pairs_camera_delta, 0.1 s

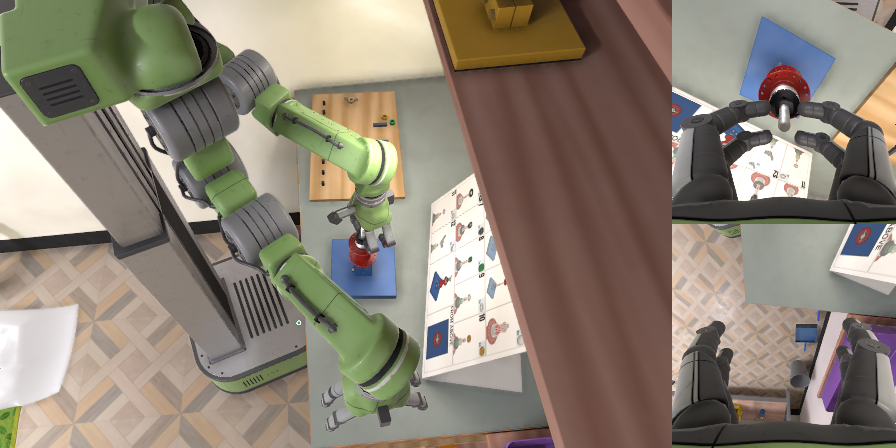R 61 283 764, 5 53 85, 98 -19 7, 126, tips 18 -74 147, 18 74 147, -18 74 147, -18 -74 147. L 75 25 1056, 5 53 85, -38 -77 51, 25, tips 19 21 130, 18 -21 131, -18 -20 130, -18 20 130. Base. Camera 1062, -5 -53 -85

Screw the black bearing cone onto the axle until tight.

R: position x=+0 y=+0 z=+0 rotation rx=+0.0 ry=+0.1 rz=+0.0 | L: position x=-5 y=-6 z=+4 rotation rx=-1.4 ry=-14.8 rz=-23.5 thumb thumb_x=+0 thumb_y=+0 thumb_z=+0 index index_x=+0 index_y=-1 index_z=+0 middle middle_x=+0 middle_y=+0 middle_z=+0 ring ring_x=+0 ring_y=+0 ring_z=+0 | base forward=+0 left=+0 turn_left=+0.0
